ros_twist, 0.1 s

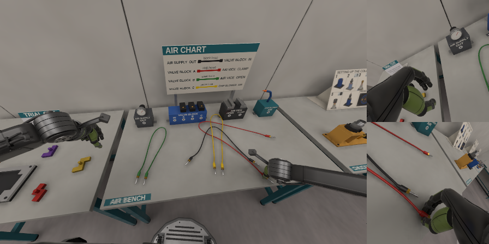R 368 -390 16, -8 -1 -100, 65 -76 -4, 8, tips 16 35 124, 24 58 125, 8 58 125, -10 43 56, -22 42 51. L 395 375 206, -1 0 -100, -86 -50 1, 27, tips 15 -26 124, 23 -68 125, 6 -68 125, -10 -40 66, -21 -39 60. Base. Camera 103 4 629, 71 4 -70, 5 -100 0

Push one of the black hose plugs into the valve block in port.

right_twist: {linear: {x: -0.057, y: 0.082, z: -0.004}, angular: {x: 0.17, y: -0.13, z: -0.03}}
right_gripper: {position: 0.000}
right_thumb: {thumb_x: 0.000, thumb_y: 0.000, thumb_z: 0.000}
right_index: {index_x: 0.000, index_y: 0.000, index_z: 0.000}
right_middle: {middle_x: 0.000, middle_y: 0.000, middle_z: 0.000}
right_ring: {ring_x: 0.000, ring_y: 0.000, ring_z: 0.000}
right_little: {little_x: 0.000, little_y: 0.000, little_z: 0.000}
left_twist: {linear: {x: 0.000, y: 0.000, z: 0.000}, angular: {x: 0.00, y: 0.00, z: 0.00}}
left_gripper: {position: 0.027}
left_thumb: {thumb_x: 0.000, thumb_y: 0.000, thumb_z: 0.000}
left_index: {index_x: 0.000, index_y: 0.000, index_z: 0.000}
left_middle: {middle_x: 0.000, middle_y: 0.000, middle_z: 0.000}
left_ring: {ring_x: 0.000, ring_y: 0.000, ring_z: 0.000}
left_little: {little_x: 0.000, little_y: 0.000, little_z: 0.000}
cmd_vel: {linear: {x: 0.000, y: 0.000}, angular: {z: 0.00}}
